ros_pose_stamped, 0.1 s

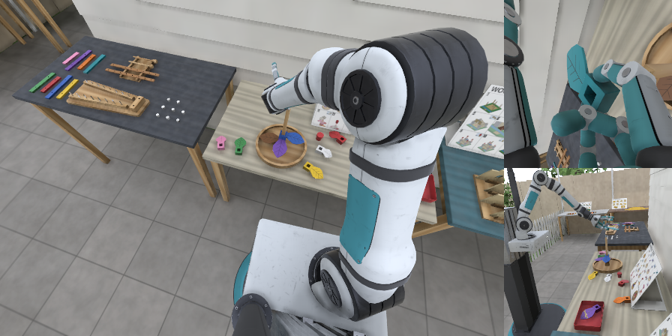R 678 227 1074, 82 -5 -57, -42 62 -66, 85, tips 0 -107 139, 23 -8 147, -12 -17 93, -15 20 147, -97 -32 140. Camera 5 203 1649, 47 11 -88, 23 -97 0
pose: {position: {x: 0.6778, y: 0.2273, z: 1.0743}, orientation: {x: -0.376, y: 0.802, z: -0.221, w: 0.407}}
gripper: {position: 0.0853}
thumb: {thumb_x: 0.0000, thumb_y: -0.1066, thumb_z: 0.1386}
index: {index_x: 0.0228, index_y: -0.0079, index_z: 0.1474}
middle: {middle_x: -0.0120, middle_y: -0.0168, middle_z: 0.0928}
ring: {ring_x: -0.0146, ring_y: 0.0200, ring_z: 0.1473}
little: {little_x: -0.0975, little_y: -0.0315, little_z: 0.1402}

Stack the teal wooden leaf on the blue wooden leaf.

pose: {position: {x: 0.6688, y: 0.2013, z: 1.0645}, orientation: {x: -0.371, y: 0.806, z: -0.224, w: 0.404}}
gripper: {position: 0.0705}
thumb: {thumb_x: 0.0000, thumb_y: -0.1063, thumb_z: 0.1388}
index: {index_x: 0.0099, index_y: -0.0002, index_z: 0.1407}
middle: {middle_x: -0.0119, middle_y: -0.0168, middle_z: 0.0928}
ring: {ring_x: -0.0036, ring_y: 0.0109, ring_z: 0.1410}
little: {little_x: -0.0974, little_y: -0.0315, little_z: 0.1403}
